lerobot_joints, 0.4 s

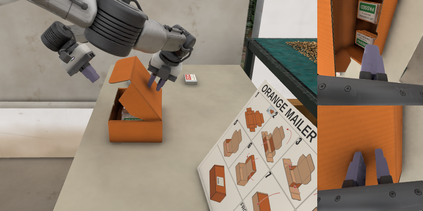R joints 63 0 -98 68 97 -74 -29, 413 111 152, -44 17 -88, 90 10 -43, 20. L joints 11 38 -89 138 -31 -92 -1, 213 94 169, 67 -11 -73, -74 -8 -67, 0. Torso joints 522. Base. Camera 527 -798 539, -10 88 -46, 99 11 1
{"right_j1.pos": 63.2, "right_j2.pos": 0.3, "right_j3.pos": -97.8, "right_j4.pos": 68.2, "right_j5.pos": 96.7, "right_j6.pos": -73.7, "right_j7.pos": -28.7, "right_grip.pos": 21, "left_j1.pos": 10.8, "left_j2.pos": 37.8, "left_j3.pos": -89.5, "left_j4.pos": 137.7, "left_j5.pos": -31.2, "left_j6.pos": -91.8, "left_j7.pos": -0.9, "left_grip.pos": 0, "t1.pos": 522.2, "forward.pos": 0.0, "left.pos": 0.0, "turn_left.pos": 0.0}

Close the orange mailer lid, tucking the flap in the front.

{"right_j1.pos": 58.6, "right_j2.pos": -4.1, "right_j3.pos": -97.0, "right_j4.pos": 54.8, "right_j5.pos": 99.6, "right_j6.pos": -77.1, "right_j7.pos": -37.3, "right_grip.pos": 64, "left_j1.pos": 11.6, "left_j2.pos": 38.2, "left_j3.pos": -88.6, "left_j4.pos": 136.3, "left_j5.pos": -29.8, "left_j6.pos": -90.0, "left_j7.pos": -0.4, "left_grip.pos": 0, "t1.pos": 522.1, "forward.pos": 0.2, "left.pos": 0.0, "turn_left.pos": 0.0}
